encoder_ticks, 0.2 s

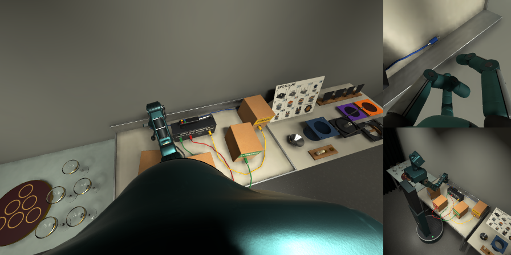R joints -10 25 87 1 -110 -31, 579 140 1013, 50 43 -75, 56 49 66, 40, tips 0 29 106, 24 14 152, -24 14 152. Torso joints 829. Base. Camera 93 -14 1708, 50 -10 -86, -20 -98 0
1934,2331,3033,2055,794,1700,40,0,29,106,24,14,152,-24,14,152,829,0,0,2048

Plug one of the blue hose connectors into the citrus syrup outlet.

1931,2316,3071,2054,777,1702,40,0,30,106,24,13,152,-24,14,152,829,31,0,2050
